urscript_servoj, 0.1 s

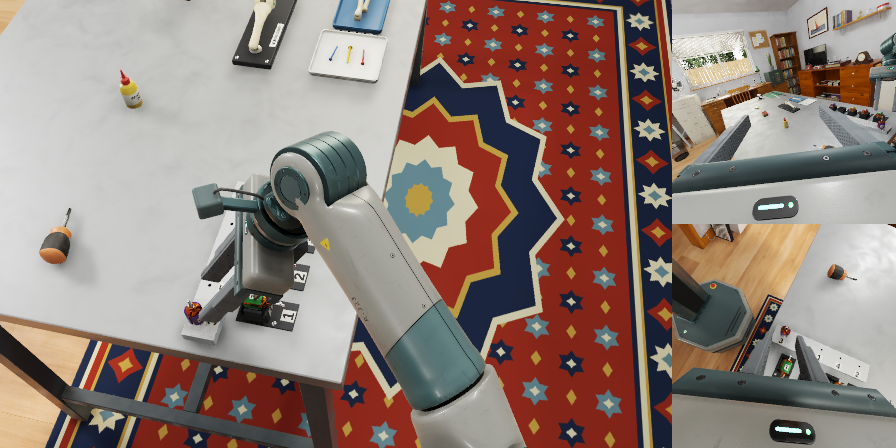R joints 53 34 -41 99 -91 97 -51, 588 -131 890, -12 53 -84, 97 23 0, 43. L joints 8 39 15 128 -106 50 -19, 611 313 1058, 82 -57 -7, -57 -82 -8, 128. Torso joints 661. Camera 268 -357 1585, 53 11 -84, 16 -99 -3
servoj([0.9198, 0.5995, -0.7214, 1.7282, -1.5961, 1.6935, -0.8862]) # right
rq_move(170) # right
servoj([0.1409, 0.6828, 0.2537, 2.2273, -1.8579, 0.8805, -0.3399]) # left
rq_move(0) # left
set_torso([0.661])

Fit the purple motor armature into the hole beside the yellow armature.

servoj([0.8827, 0.5703, -0.7511, 1.7245, -1.6478, 1.6493, -0.8910]) # right
rq_move(169) # right
